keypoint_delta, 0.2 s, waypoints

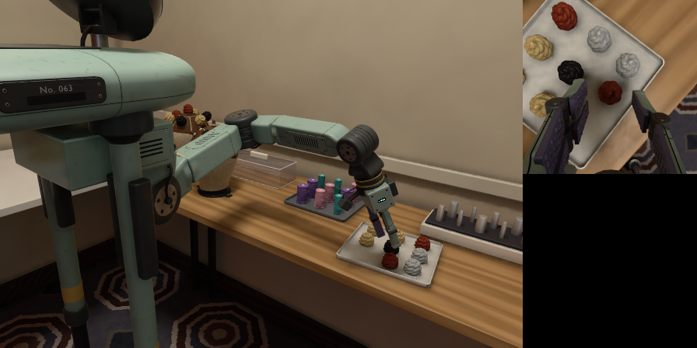R 321 425 788, 43 90 5, 10 0 -100, 50. Base. Camera 518, 1 34 94, 100 -3 0

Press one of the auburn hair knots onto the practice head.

R501506501501501499501501499 B500500500
